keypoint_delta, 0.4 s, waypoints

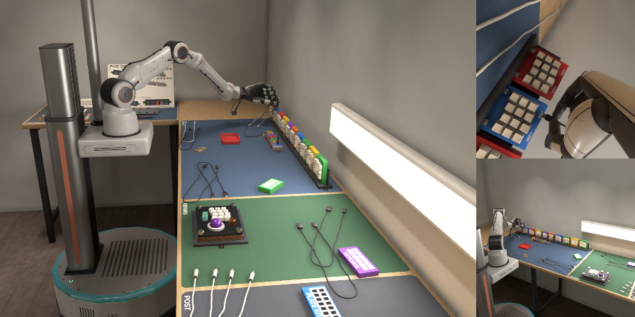R 226 526 2304, 89 16 -43, 44 0 90, 0, tips 25 52 155, 26 77 157, 9 64 89, -14 61 79, -32 60 72. Base. Camera 659, 0 35 94, 100 -1 0

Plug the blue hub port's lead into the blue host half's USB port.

R500505500497501496501501504t505532476i505475485m500500500r500500500l501500500 B500500500
